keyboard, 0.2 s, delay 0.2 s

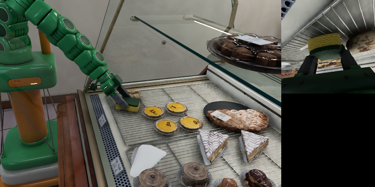R -41 493 859, 66 74 -14, 20 0 98, 54. Camera 528, 2 47 88, 100 -4 0

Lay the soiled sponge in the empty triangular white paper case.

> a9 x1
